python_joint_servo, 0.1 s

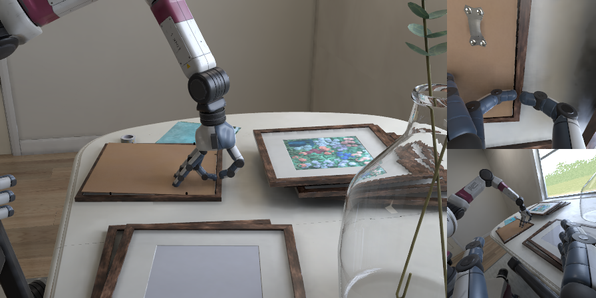R joints 142 14 -2 95 -110 89 136, 567 -108 1038, -7 99 -7, 97 5 -24, 126, tips 0 -75 145, 23 74 147, 0 74 147, -23 74 147. L joints 143 43 -5 95 132 28 40, 533 511 779, 9 6 -99, 81 57 11, 3, tips 0 6 126, 23 -104 127, 0 -15 130, -23 -104 128. Torso joints 145. Camera 1219 -435 1333, -54 75 -38, 81 58 -1
right.servo_j([2.470, 0.252, -0.034, 1.663, -1.924, 1.561, 2.381])
right.gripper.move(0.126)
right.move_thumb(0.000, -0.075, 0.145)
right.move_index(0.023, 0.074, 0.147)
right.move_middle(0.000, 0.074, 0.147)
right.move_ring(-0.023, 0.074, 0.147)
left.servo_j([2.503, 0.743, -0.090, 1.653, 2.299, 0.489, 0.690])
left.gripper.move(0.003)
left.move_thumb(0.000, 0.006, 0.126)
left.move_index(0.023, -0.104, 0.127)
left.move_middle(0.000, -0.015, 0.130)
left.move_ring(-0.023, -0.104, 0.128)
torso.move(0.145)

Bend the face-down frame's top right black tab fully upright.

right.servo_j([2.473, 0.251, -0.034, 1.663, -1.923, 1.560, 2.383])
left.servo_j([2.495, 0.700, -0.134, 1.682, 2.268, 0.392, 0.745])
left.gripper.move(0.024)
left.move_thumb(0.000, 0.025, 0.129)
left.move_index(0.023, -0.104, 0.128)
left.move_middle(0.000, -0.024, 0.131)
